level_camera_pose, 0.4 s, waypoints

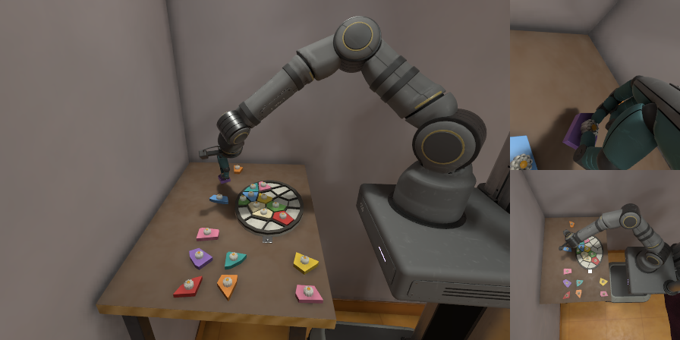R -97 387 695, -1 100 1, -29 -1 96, 6, tips 15 25 90, 15 51 92, 5 37 58. Base. Camera 1289, -1 47 88, 100 1 0
R476597424499600501471499596006t500500500i500500500m500500500 B500500500

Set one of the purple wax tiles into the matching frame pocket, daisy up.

R516597406499600500520500598003t500502499i500497499
